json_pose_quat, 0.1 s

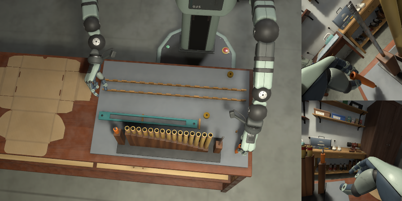R 542 -406 225, 58 44 -68, 76 -59 27, 19, tips 13 17 105, 13 62 105, 5 36 62, -8 34 55. L 705 183 137, 0 -8 -100, -100 1 -1, 10, tips 12 -27 104, 20 -50 106, 6 -48 105, -8 -35 48. Base. Camera 1066 -75 1664, -33 -8 -94, -10 99 -5
{"right": {"position": [0.542, -0.406, 0.225], "rotation": [0.053, -0.800, -0.449, -0.395], "gripper": 0.019, "thumb": [0.013, 0.017, 0.105], "index": [0.013, 0.062, 0.105], "middle": [0.005, 0.036, 0.062], "ring": [-0.008, 0.034, 0.055]}, "left": {"position": [0.705, 0.183, 0.137], "rotation": [0.028, 0.704, -0.709, 0.032], "gripper": 0.010, "thumb": [0.012, -0.027, 0.104], "index": [0.020, -0.050, 0.106], "middle": [0.006, -0.048, 0.105], "ring": [-0.008, -0.035, 0.048]}, "base": [0.000, 0.000, 0.000]}

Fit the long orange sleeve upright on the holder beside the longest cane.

{"right": {"ring": [-0.008, 0.034, 0.056]}, "left": {"position": [0.705, 0.182, 0.167], "rotation": [0.028, 0.704, -0.709, 0.031], "gripper": 0.000, "thumb": [0.014, -0.038, 0.101], "index": [0.018, -0.042, 0.103], "middle": [0.005, -0.045, 0.104], "ring": [-0.008, -0.036, 0.047]}}
